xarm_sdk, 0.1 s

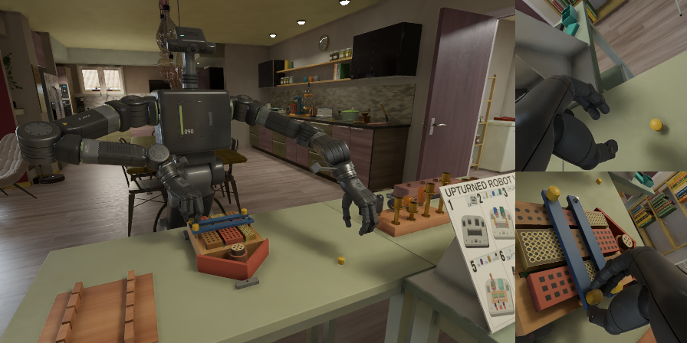R 337 -128 93, 8 -2 -100, 82 57 5, 19, tips 15 30 125, 24 64 126, 6 64 125, -10 41 66, -21 39 59. L 653 260 102, 0 0 -100, -100 -6 0, 35, tips 15 -22 124, 24 -72 125, 6 -72 125, -10 -40 66, -21 -39 60. Base. Camera 1147 -336 462, -84 47 -26, 49 87 -1
right.set_servo_cartesian([337.3, -127.6, 92.9, 176.9, 3.8, 124.8])
right.set_gripper_position(166)
right.move_thumb(15.0, 30.2, 124.5)
right.move_index(24.2, 63.7, 126.1)
right.move_middle(5.9, 64.3, 125.2)
right.move_ring(-9.9, 40.7, 65.6)
right.move_little(-21.1, 39.2, 59.2)
left.set_servo_cartesian([652.7, 259.9, 101.9, -179.9, 0.3, -86.5])
left.set_gripper_position(312)
left.move_thumb(14.9, -22.0, 124.0)
left.move_index(24.0, -72.1, 125.3)
left.move_middle(6.3, -72.3, 124.8)
left.move_ring(-9.6, -39.8, 66.1)
left.move_little(-21.0, -38.7, 59.7)
base.move(0.0, 0.0, 0.0)

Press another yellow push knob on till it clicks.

right.set_servo_cartesian([337.3, -128.5, 91.9, 176.9, 3.7, 124.8])
right.set_gripper_position(107)
right.move_thumb(15.0, 35.2, 124.5)
right.move_index(24.0, 63.5, 125.9)
right.move_middle(5.9, 59.3, 125.2)
right.move_ring(-10.0, 40.6, 65.5)
right.move_little(-21.5, 39.2, 58.6)
left.set_servo_cartesian([652.7, 259.9, 101.8, -179.9, 0.2, -86.5])
left.set_gripper_position(314)
left.move_thumb(15.0, -21.7, 124.1)
left.move_index(23.9, -72.3, 125.3)
left.move_ring(-9.6, -39.9, 66.1)
left.move_little(-20.8, -38.6, 59.8)
base.move(0.0, 0.1, 0.0)
